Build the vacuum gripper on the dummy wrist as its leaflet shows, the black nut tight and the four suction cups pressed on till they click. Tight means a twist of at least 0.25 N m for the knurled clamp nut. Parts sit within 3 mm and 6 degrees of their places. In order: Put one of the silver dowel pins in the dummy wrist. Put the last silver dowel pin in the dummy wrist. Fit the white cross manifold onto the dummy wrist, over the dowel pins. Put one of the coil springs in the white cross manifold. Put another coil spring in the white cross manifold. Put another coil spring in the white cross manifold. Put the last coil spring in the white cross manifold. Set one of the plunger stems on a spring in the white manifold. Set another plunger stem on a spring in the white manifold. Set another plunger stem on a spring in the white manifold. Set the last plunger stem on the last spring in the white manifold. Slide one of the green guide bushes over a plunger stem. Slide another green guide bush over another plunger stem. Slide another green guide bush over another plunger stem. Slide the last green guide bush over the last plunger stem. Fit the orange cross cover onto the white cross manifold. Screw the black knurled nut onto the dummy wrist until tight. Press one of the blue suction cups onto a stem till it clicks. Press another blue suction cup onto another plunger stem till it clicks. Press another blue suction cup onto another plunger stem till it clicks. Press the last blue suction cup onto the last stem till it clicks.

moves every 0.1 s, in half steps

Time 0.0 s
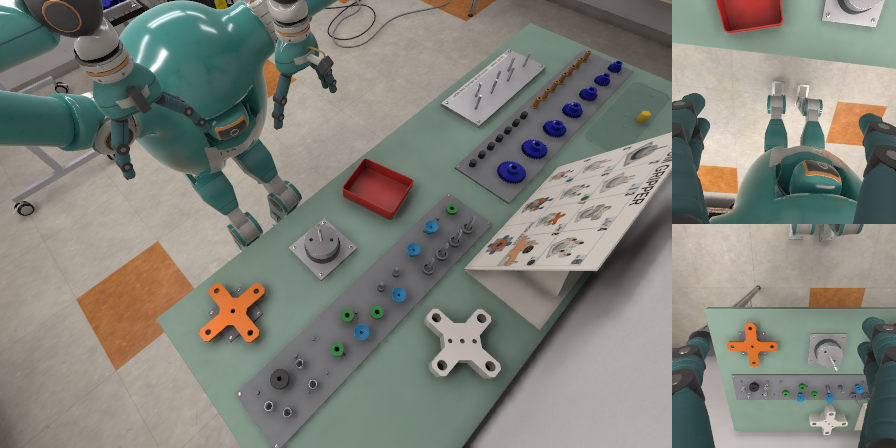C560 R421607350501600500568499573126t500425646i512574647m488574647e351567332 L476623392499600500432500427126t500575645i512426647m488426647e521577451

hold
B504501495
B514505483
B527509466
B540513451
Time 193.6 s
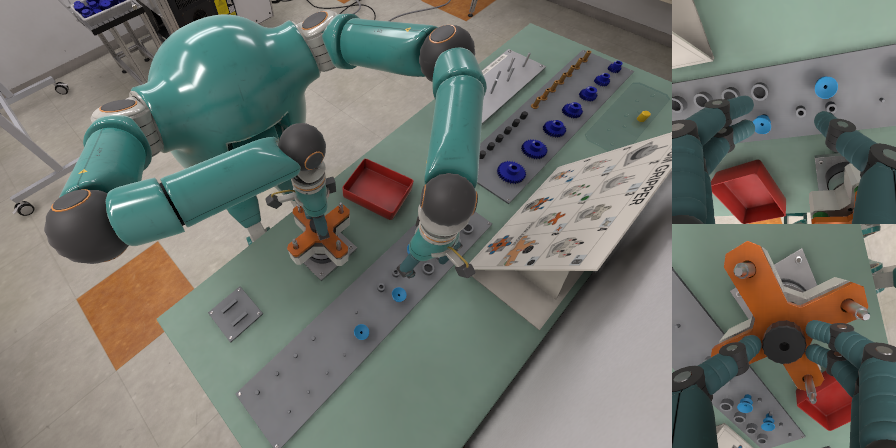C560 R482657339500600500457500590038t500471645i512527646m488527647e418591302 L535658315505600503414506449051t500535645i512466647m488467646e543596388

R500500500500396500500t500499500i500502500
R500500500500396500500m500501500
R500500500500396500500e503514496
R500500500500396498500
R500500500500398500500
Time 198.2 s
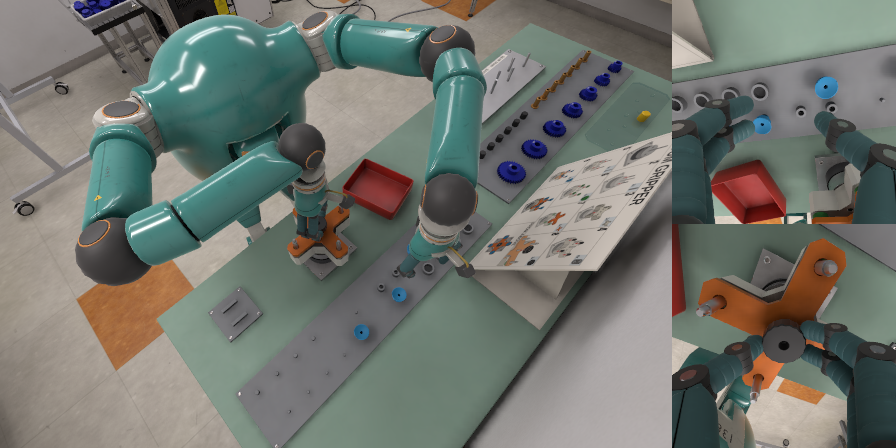C560 R483658340500600500461500408029t500475645i512522646m488522646e419603299 L535658315505600503414505449051t500535645i512466647m488467646e544596388

R498500498500612502500
R498500498500612500500
R498500498500612500500
R498500498500610500500e497478506
R498500498500610502500
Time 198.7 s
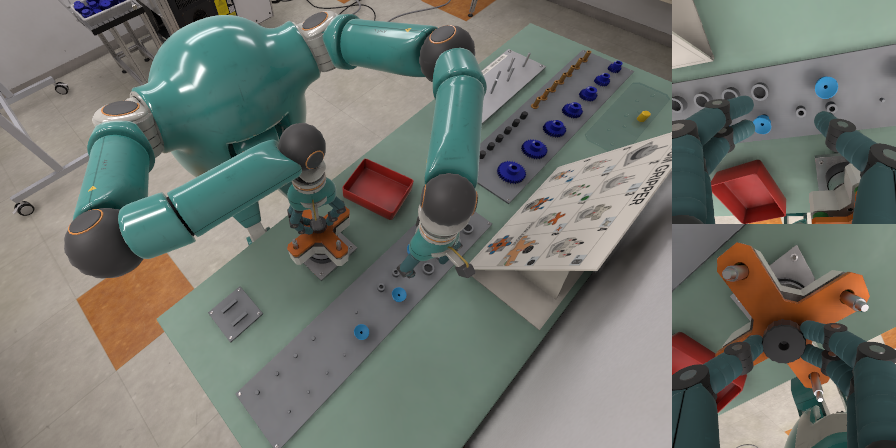C560 R483658340500600500401500487029t500475645i512521646m488521646e419599299 L535658315505600503414506449051t500535645i512466647m488467646e544596387

R498500498500610502500
R498500498500612500500
R498500498500612500500
R498500498500610500500e495478505
R498498500500610500500
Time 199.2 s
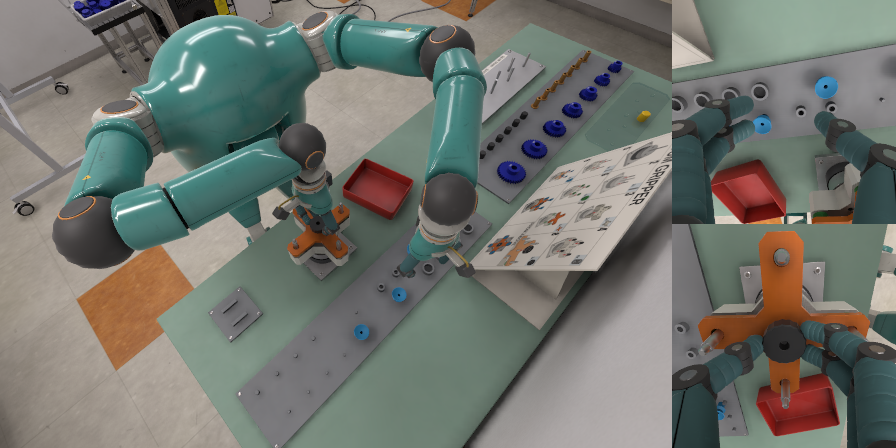C560 R483658340500600499438501578029t500475645i512522646m488522647e418594301 L535658315505600503414505449051t500535645i512466647m488467646e544596388

R498500500502610502500
R498500500502612502500e495476507
R498498500500610500500
R498498500500608500500
R498500500500594500500
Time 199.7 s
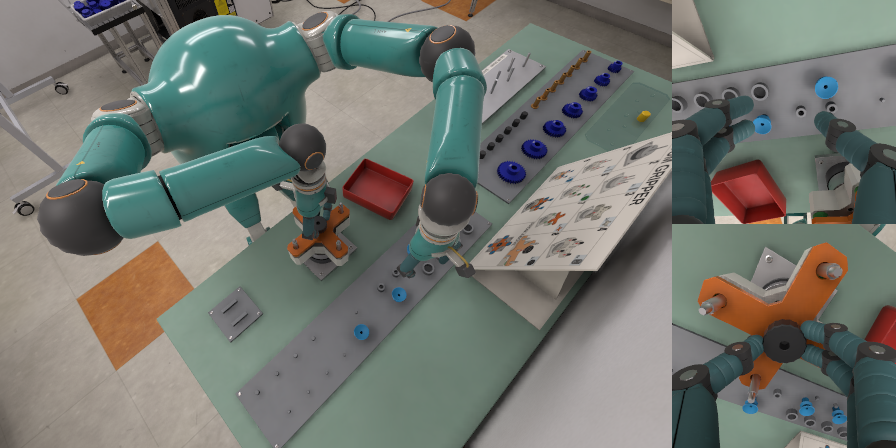C560 R483658339500600500533500594029t500476645i512522647m488522647e418588303 L535658315505600503414505449051t500535645i512466647m488467646e544596388

R498498500500570500500
R498498500500540500500
hold
hold
hold
